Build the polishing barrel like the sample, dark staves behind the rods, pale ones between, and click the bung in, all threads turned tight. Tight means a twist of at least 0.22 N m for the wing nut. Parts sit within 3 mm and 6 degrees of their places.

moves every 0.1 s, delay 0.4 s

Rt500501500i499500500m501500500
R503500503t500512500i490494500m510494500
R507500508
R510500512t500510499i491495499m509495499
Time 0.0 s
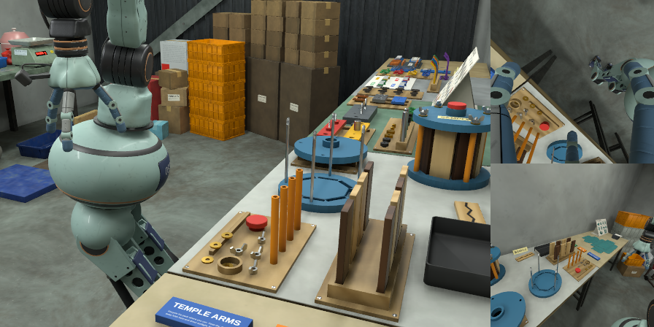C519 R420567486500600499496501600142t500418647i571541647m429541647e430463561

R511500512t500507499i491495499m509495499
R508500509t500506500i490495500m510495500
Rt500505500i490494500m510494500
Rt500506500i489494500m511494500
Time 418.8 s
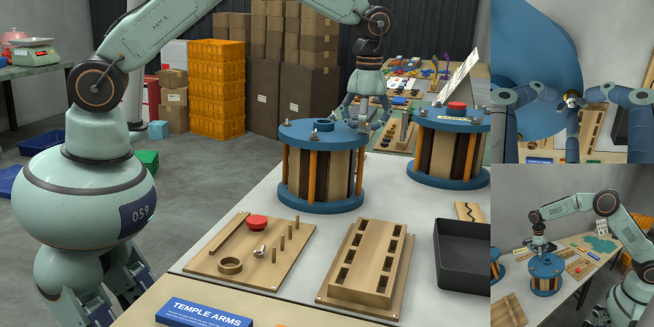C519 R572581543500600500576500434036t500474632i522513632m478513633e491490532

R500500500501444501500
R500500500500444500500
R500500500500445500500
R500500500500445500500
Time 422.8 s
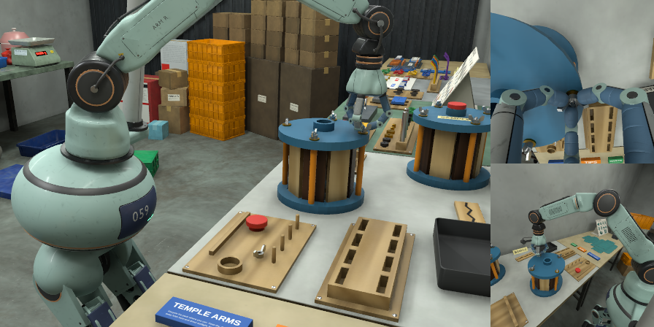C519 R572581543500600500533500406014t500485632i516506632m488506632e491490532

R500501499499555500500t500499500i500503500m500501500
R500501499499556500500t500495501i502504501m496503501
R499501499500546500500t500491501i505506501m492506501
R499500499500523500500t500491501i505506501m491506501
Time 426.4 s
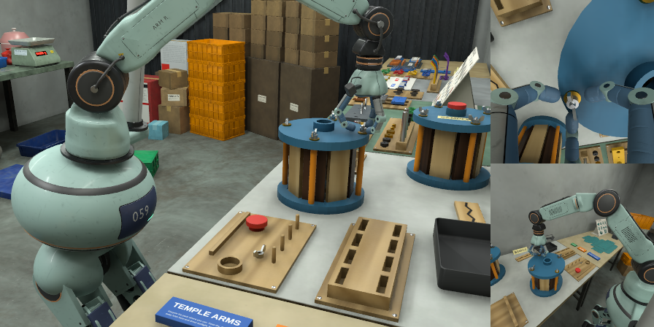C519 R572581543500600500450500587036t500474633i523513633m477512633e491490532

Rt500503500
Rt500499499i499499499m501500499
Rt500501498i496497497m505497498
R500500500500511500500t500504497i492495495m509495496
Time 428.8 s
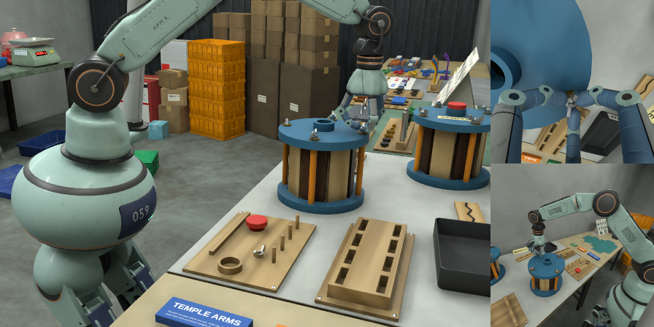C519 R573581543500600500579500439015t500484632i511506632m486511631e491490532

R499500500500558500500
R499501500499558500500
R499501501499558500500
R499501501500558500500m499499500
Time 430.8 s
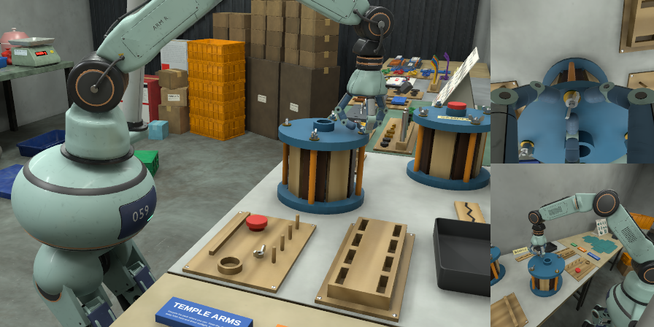C519 R572582543500600500421500439035t500475632i522513633m478513632e491490532

R500500500500443500500
R500500500500442501500
R500500500501443501500
R500500500501442500500
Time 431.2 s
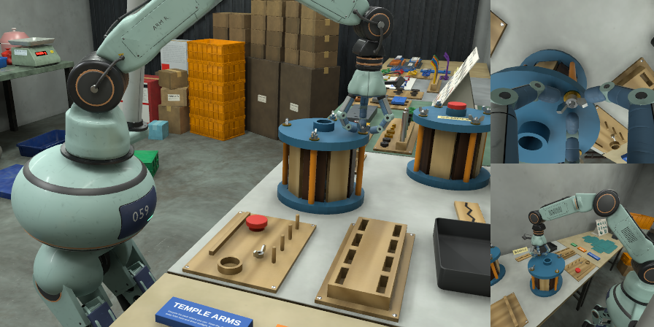C519 R572582543500600500504500400035t500475632i522513633m478513632e491490532

R500500499501442500500
R500500500500443500500
R500500500500443500500
R500500500500443500500
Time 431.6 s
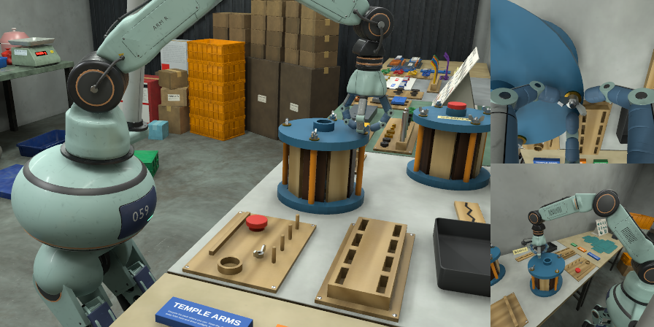C519 R572582543500600500579500438035t500474632i522513633m478513632e491490532

R500500500500442501500
R500500500500442501500
R500500500501442500500
R500500500501442500500
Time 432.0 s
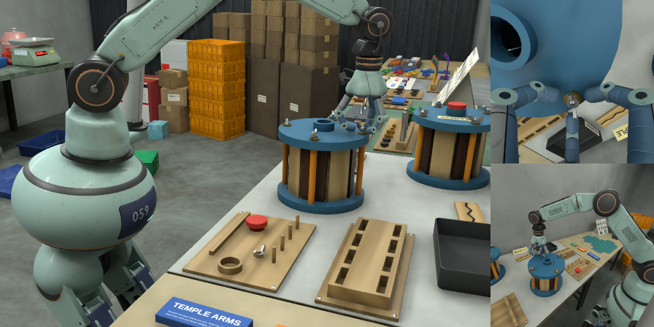C519 R572582543500600500598500518035t500474632i522513633m478513632e491490532

R500500500500443500500
R500500500500443500500
R500500500500443500500
R500500500500442500500
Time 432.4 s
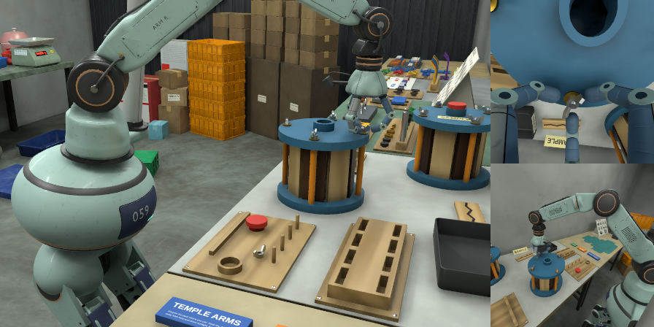C519 R572582543500600500559500581035t500474632i522513633m478513632e491490532

R500500500500443501500
R500500500501442501500t500509500i495497499m504498500
R501500500501441500500t500510500
R500500500500451500500t500499500m504498500
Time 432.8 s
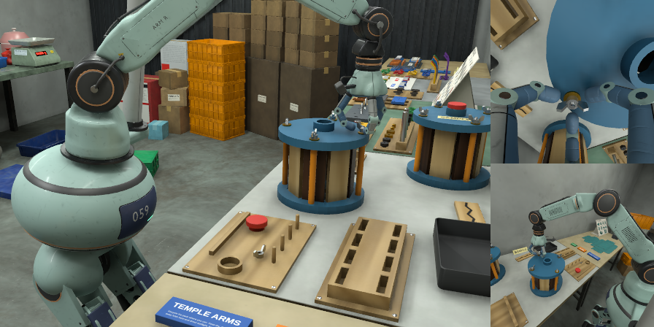C519 R572582543501600500467500594035t500474632i522513633m478513632e491490532

R499500502500473500500t500496499i496497500m504497500
Ri496497500m504497500
Rt500501499i500499500m500500499
Rt500506498i497498498m503498498
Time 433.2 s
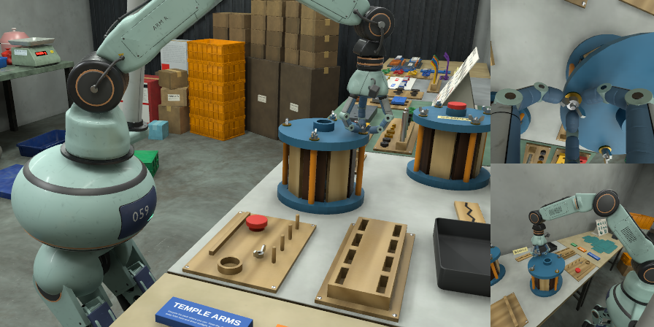C519 R573582542500600500412500548027t500479634i518511632m481511632e491490531

Rt500509497i494497496m507496496
R500500500500509500500t500510496i490495494m510494494
R499500500500531500500i493496495m508496495
R498500500499549500500t500509496i492496496m507496496
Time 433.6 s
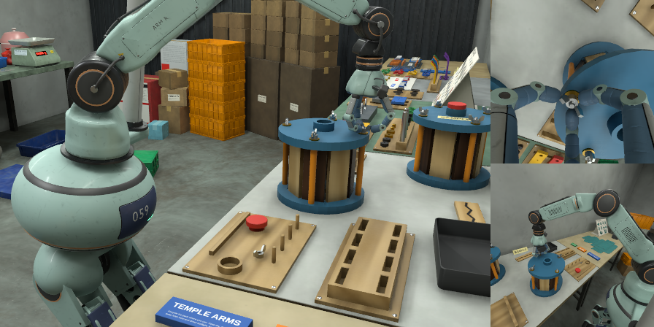C519 R572582543500600500406500535024t500476632i515509632m484509632e491490532

R499500500499556500500
R499500500500558500500m508497496
R499500499500558500500
R499500499499559500500
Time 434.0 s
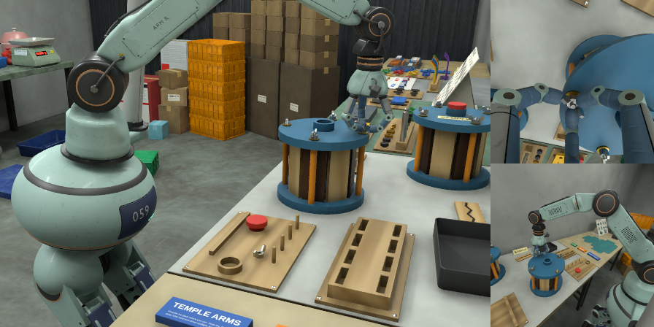C519 R572582543500600500427500569015t500481632i512507630m487506630e491490532

R499500500499558500500t500504497i494496496m507498496
R499500500499557500500
R500500499500558500500t500503498i495497497m506499497
R500500500500558499500m505499497
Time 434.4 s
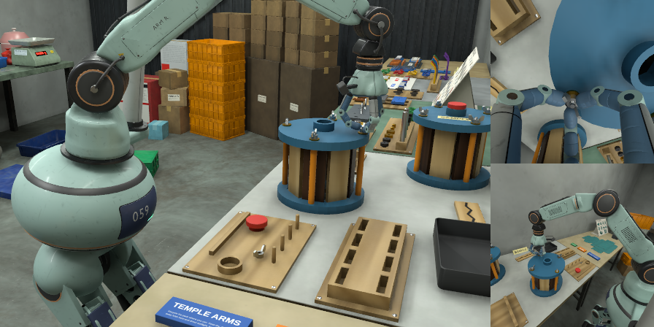C519 R572582543500600500494500600014t500483631i512507631m487505630e491490532

R499500500499558500500t500502498i495497497
R500500500499558500500
R500500500499558500500i496497497
R500500500500557500500t500503498i495497497
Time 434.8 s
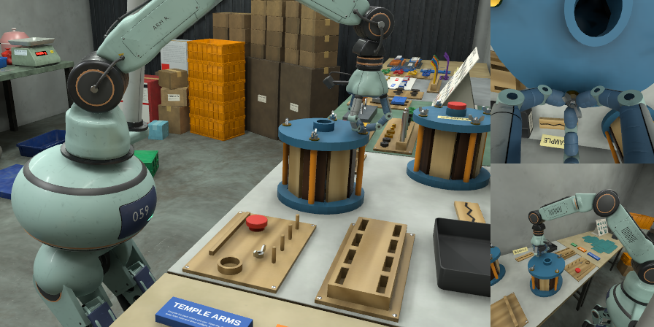C519 R572582543500600500579500562014t500483631i512507631m488505630e491490532

R500500500500558500500i494497496m505498497
R500500500499557500500t500504497m506498496
R500500500499557500500m506498497
R500500500500557499500
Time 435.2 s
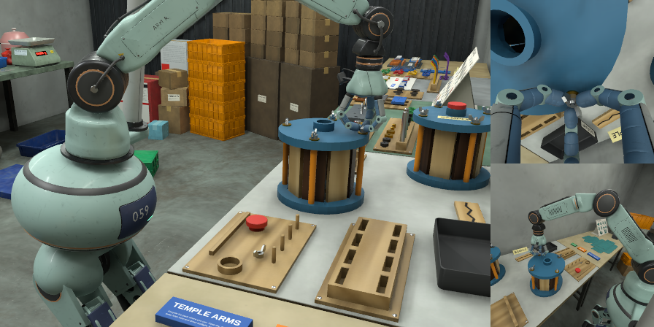C519 R572582543500600500600500491014t500483631i512507631m488505630e491490532

R500500500500558499500i493496496
R500500500499557500500i494497497m505499497
R500500500499559500500t500500499i499500499m500502499
R500500500500550500500t500494501i506504501m493506501
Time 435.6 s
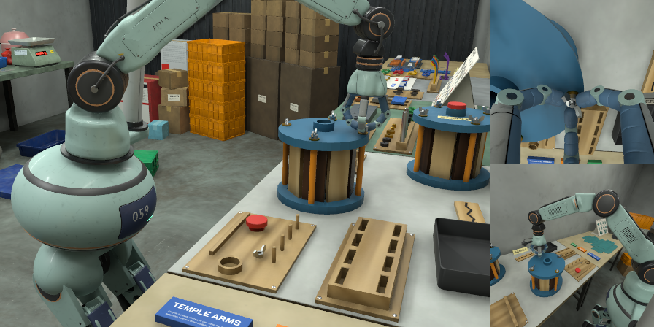C519 R572582543500600500559500419014t500483631i512507630m488505630e491490532

R500500499500526500500t500492502i509506502m490508503
R501500499500508500500t500492502i509506502m490506503
R501500500t500494501i506503501
Rt500497500m498501500
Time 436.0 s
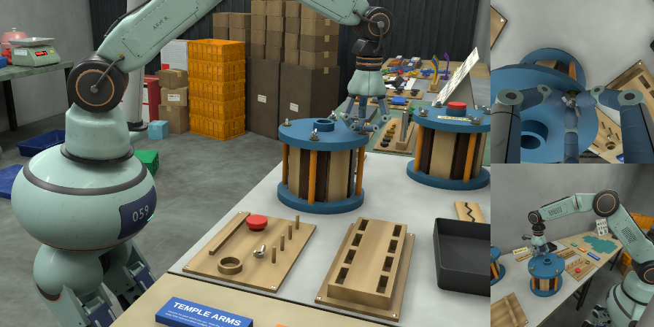C519 R572582543500600500479500402015t500482631i513507631m488506630e491490532

R500500500500491500500t500501500i501500500
R500500500500469500500
R500501500501450500500
R500501500501442500500
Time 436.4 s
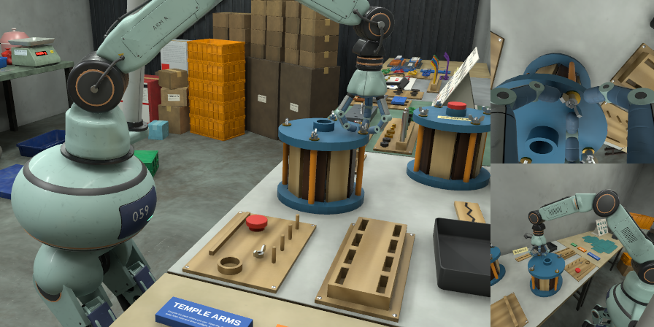C519 R572582543500600500465500406036t500473633i522513632m478512633e491490532

R500500500500442500500
R500500500500442500500
R500500500500442501500
R500500500500441501500
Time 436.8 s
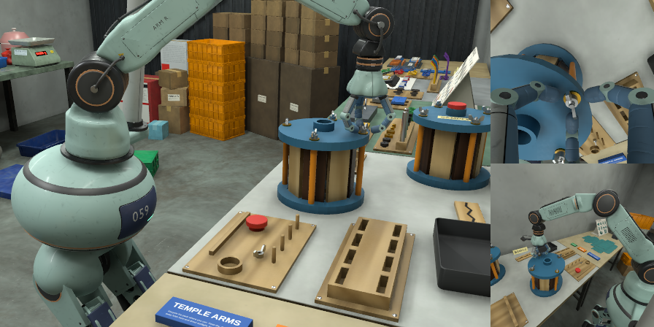C519 R572582543500600500516500401035t500474633i522513632m478512632e491490532

R500500500501441500500
R500500500501442500500
R500500500500442500500
R500500500500441500500
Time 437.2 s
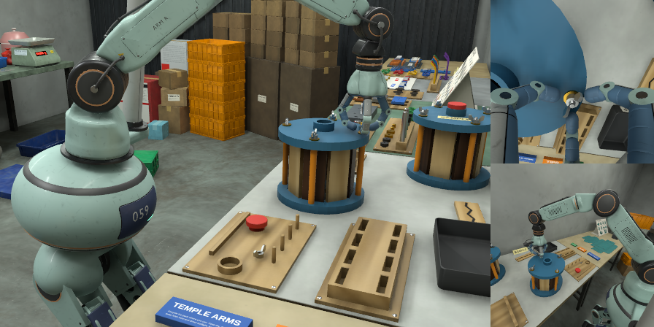C519 R572582543500600499591500458035t500475633i522513632m478513632e491490532

R500500500500441501500
R500500500500441501500
R500500500501441500500
R500500500501442500500
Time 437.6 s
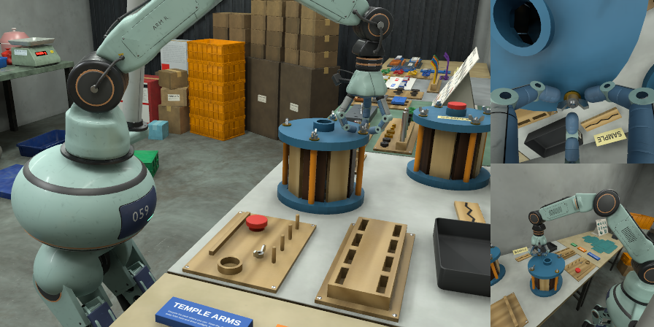C519 R572582543501600500591500542035t500475633i523513633m478513632e491490532

R500500500500441500500
R500500500500442500500
R500500500500442500500
R500500500500442500500
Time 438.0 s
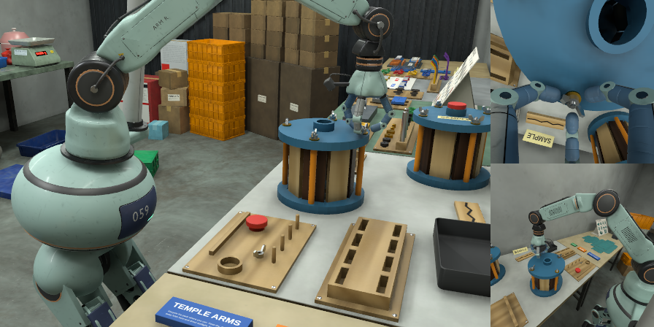C519 R572582543500600500536500593035t500475633i523513633m478513632e491490532

R500500500500450500500t500505499i496498500
R500500500500472500500
Rt500505500i496498500
Rt500503500i496498500
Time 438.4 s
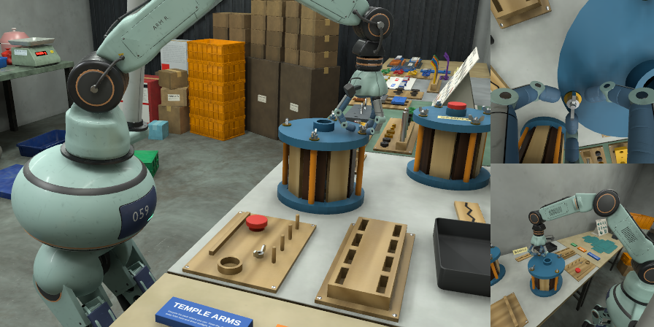C519 R572582543500600500444500583036t500475633i523513633m477513632e491490532

Rt500503500i496498500
R500500500500500500500t500503500i496498500
Rt500503500i496497500
R500500500t500503500i496497500
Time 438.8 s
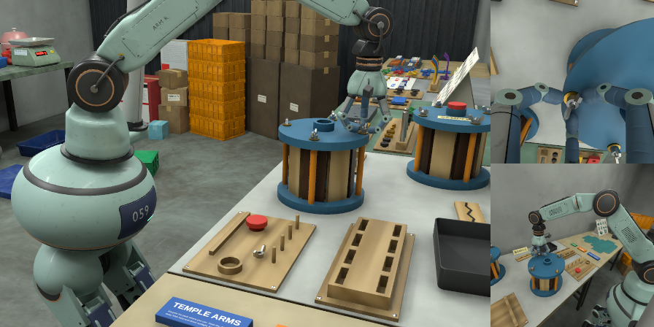C519 R572582543500600500425500566028t500480633i518511633m478513632e491490532

Rt500503500i495497499
Rt500503500i495497499
Rt500503500i495496499
Rt500498500i495496499
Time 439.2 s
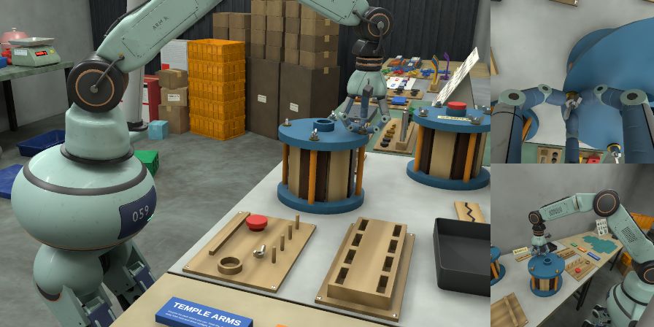C519 R572582543500600500425500566024t500483633i515509633m478513632e491490532

Ri495495499
Rt500502499i496496497m503499499
Rt500510495i489492490m511494494
Rt500515490i482488482m518490488
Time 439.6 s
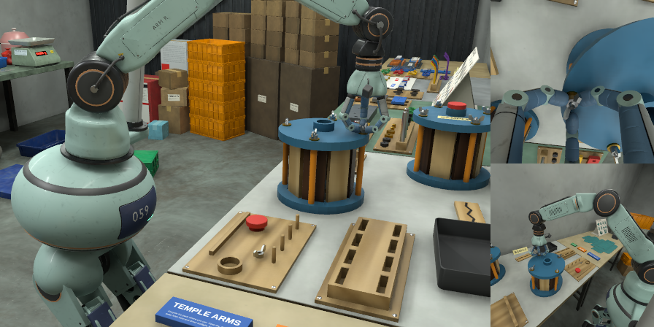C519 R572582543500600500425500566020t500486633i512508634m478513632e491490532

R501500501500509500500t500515489i480487479m518489487
R501500501500531500500t500516489i480485480m513490491
R501499501500550500500m510490492
R501500501500558500500i479485480
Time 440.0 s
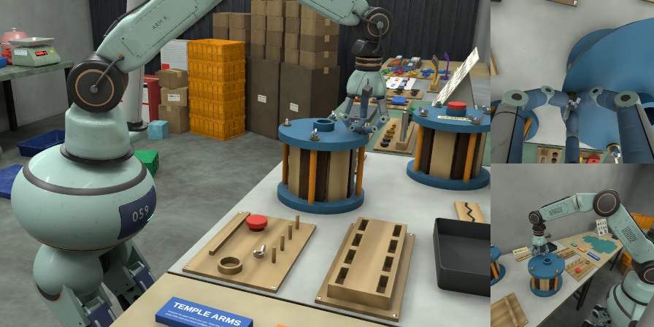C519 R572582543500600500425500566014t500487632i510508633m484510629e491490532

R501500501500560500500t500516488i479485479
R501500500500561500500
R502500500500560500500
R502500500500561500500
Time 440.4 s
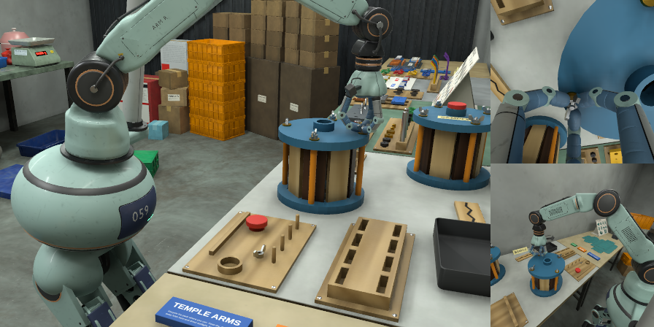C519 R572582543500600500467500594011t500488632i509507633m488510628e491490532

R502500499500561500500
R502500499500561500500m508489492
R501500499500559500500
R501500499500559499500i477489478m506487492
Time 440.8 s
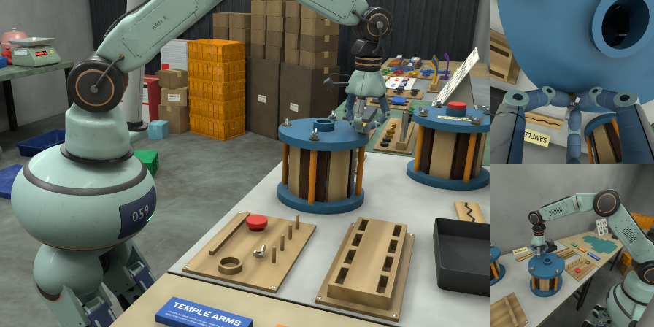C519 R572582543500600500561500579011t500488632i510506633m489510629e491490532

R502500498499560499500
R502500498500560500500t501516487m504485493
R501500497500551500500
R500500496500530499500t501517486i478492480m501481493
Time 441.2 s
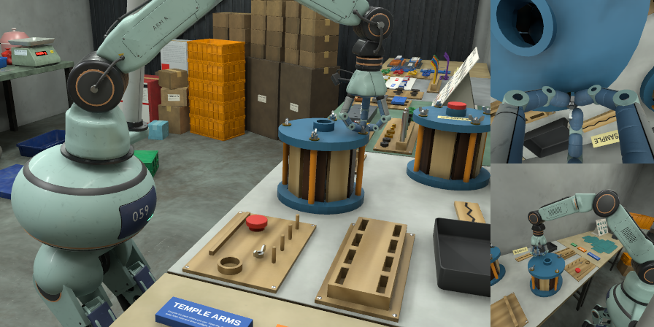C519 R572582543500600500600500503011t500487633i511504633m491513628e491490532

R500500497500511499500t501517486m500480494
hold
Rt501518486i477494481m498479494
Rt501511492i486495489m499487497
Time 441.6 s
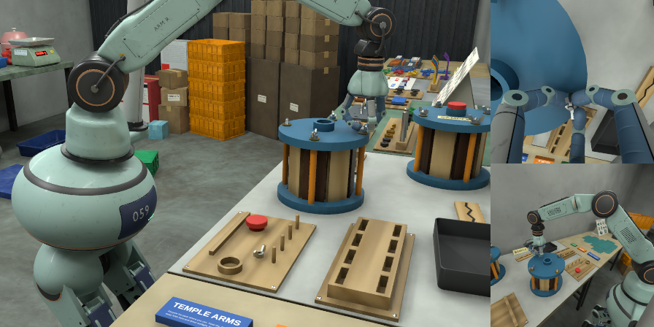C519 R573582543499600500581501441011t500486633i510502633m494514627e492491532

Rt500502499i497499499m500498500
Rt500498500i501501500m499501500
Rt500497500i503503500m497502500
R499500498t500493499i509507499m491502501
Rt500488501i513511499m484505503
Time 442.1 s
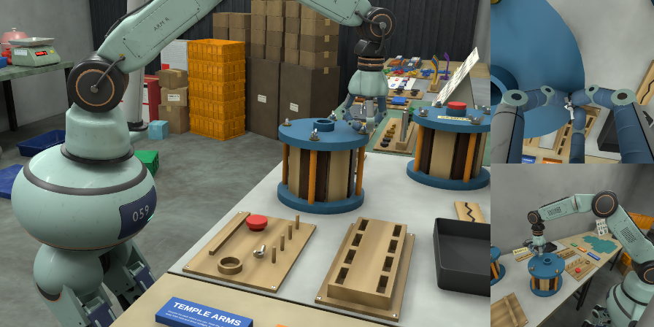C519 R573582543499600501580501440011t500486633i510501633m494514628e492491532

Rt500490500i510509500m479502505
Rt500496500i504505500m480501504
Rt500501499m493496502
Rm503494501
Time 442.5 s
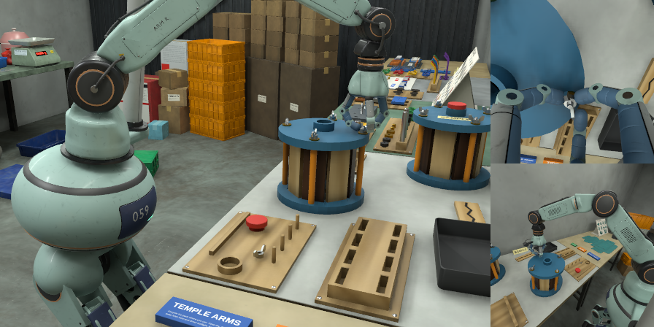C519 R573582543500600500579500439027t500478633i518507632m488519628e492491532

Rt500501500m507495500
Rm505497500
hold
hold
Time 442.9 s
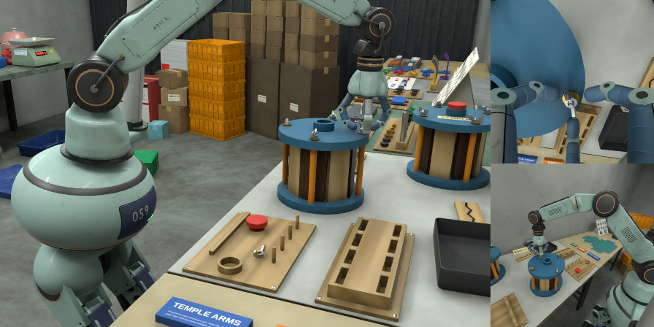C519 R573582543500600500579500438041t500474632i523512632m472517632e492490532

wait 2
R500492500
R499483498
R494472493
R487468485t500499500i500501500
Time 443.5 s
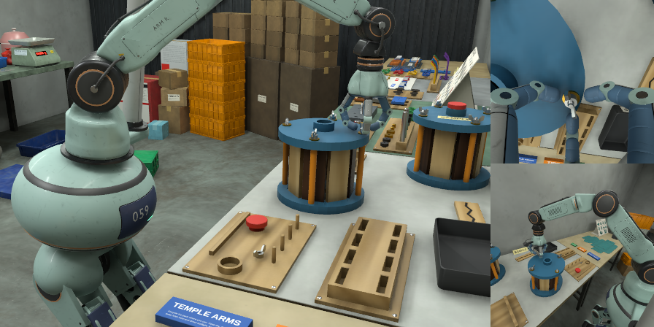C519 R573582543500600500579500438036t500474633i523512632m478513632e492490532

R477477473500501500500t500503498i494497497m506497497
R468492463t500502500i498499500m502499500
R462505456500501500500t500506497i492496496m508495496
R459514454500502500500t500499501i501501501m499500501
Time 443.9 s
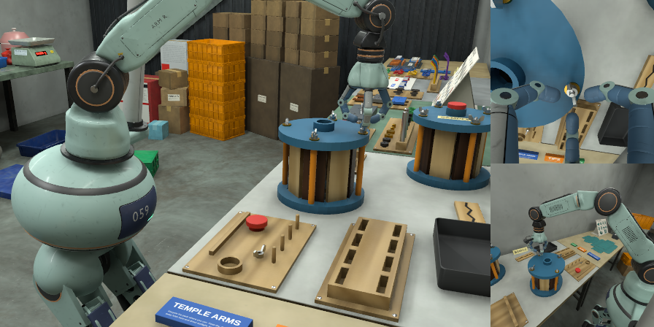C519 R571573541500600500579500438036t500474633i523512632m478513632e487485530

R458518453t500504498i494497497m506496497
R459518452499502501500t500498502i503502503m496502503
R459518452m497502502
R458519452500501501500
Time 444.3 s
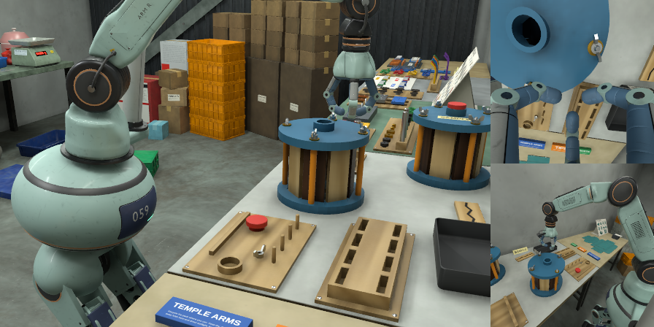C519 R557571524501600500578500437025t500478631i517510630m483510630e475475522

R459518453500501501500
R459518453499502500500
R459519453499502500500
R460523454
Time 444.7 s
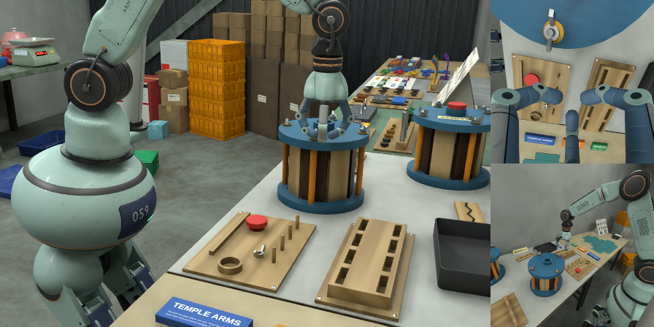C519 R541578506500600500576500435027t500477632i518511632m482511632e468470517

R465533459500501501500
R471543467
R481549477
R490548488
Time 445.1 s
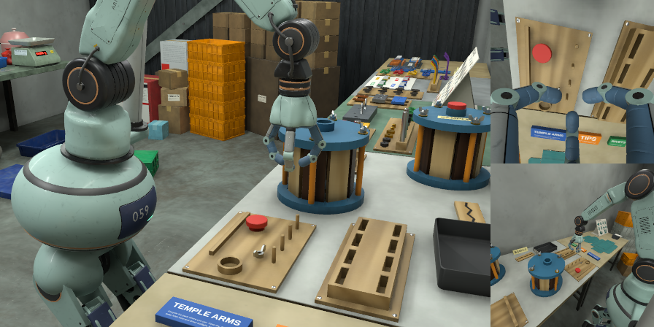C519 R523587485501600500575500434030t500477633i520512633m480512632e461468511

R496538496
R499524500
R500510501
hold
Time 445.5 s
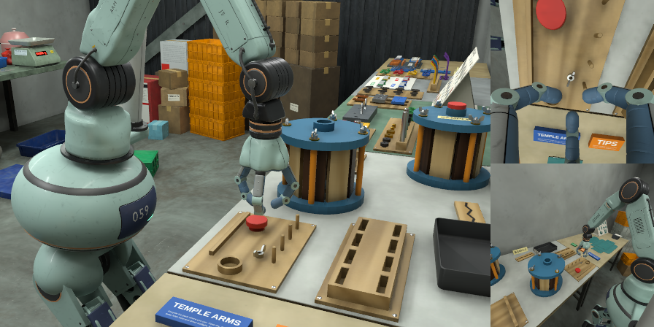C519 R510607470500600501574501433031t500476633i520512633m480512632e468476498

hold
R501500500
R501501499
R502505498500501499500
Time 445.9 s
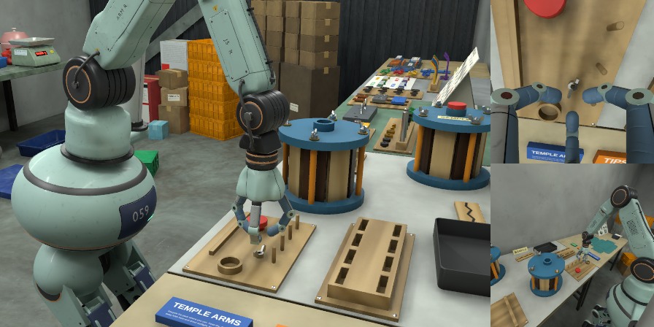C519 R509616469500600500574500433031t500476633i520512633m480512632e472479496

R503511496
R502520497
R501525499t500506500i496497500m504498500
R501521499
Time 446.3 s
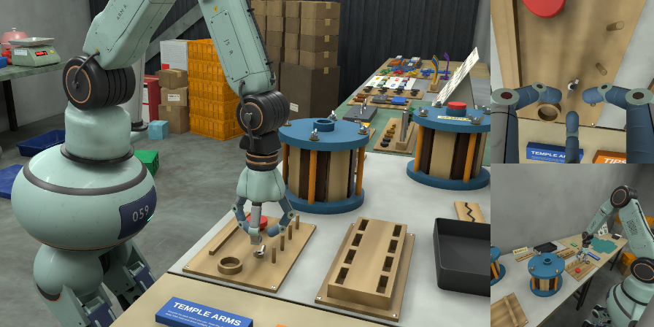C519 R510616469500600500574500433031t500476633i520512633m480512632e473480496

R500514500t500505500i495497500m504497500
R500506500t500499500i495497500m504497500
Ri495497500m504497500
Ri496498500m504498500
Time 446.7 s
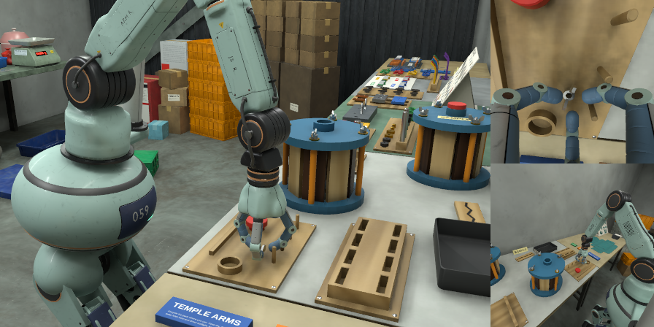C519 R510625468500600500574500432026t500479633i518511633m482511632e476485493

Ri496498500m504498500
Ri496498500m504498500
Ri496498500m504498500
R499500500t500502499i499499499m501500499
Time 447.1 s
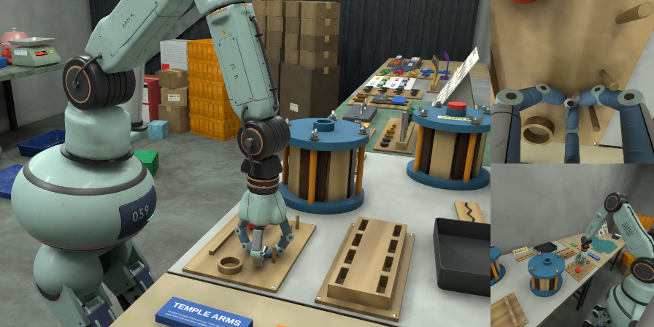C519 R510627468501600500574500432017t500481632i512507633m486508632e478487491

R499497500t500505498i496498497m504498497
R500492500t500507496i494496494m506496494
R500484500t500506497i494496495m506496495
R500476502500499500500
